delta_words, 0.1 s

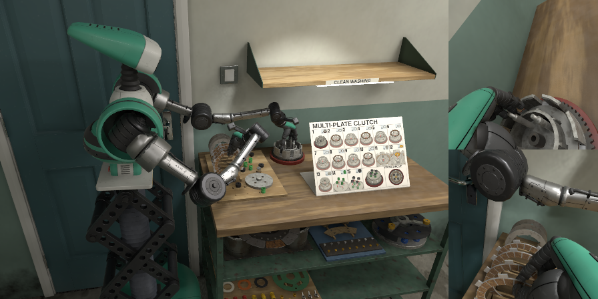R 21 664 1312, -44 89 14, -8 -19 98, 0, tips 16 40 124, 17 54 125, 6 45 62, -10 43 56, -22 42 51. L 311 727 1535, 1 100 2, -71 2 -71, 89, tips 15 5 125, 21 -99 126, 4 -99 125, -12 -100 121, -28 -99 105. Base. Camera 801, 0 44 90, 100 0 0

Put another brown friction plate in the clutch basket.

R right 1 away 1 tipaway 0 open 1t502510497i502490496m500500500r500500500l500500500 L right 1 down 6 away 1 tipnear 1 cw 2t500500500i500500500m500499500r500501500l500500500 B500500500
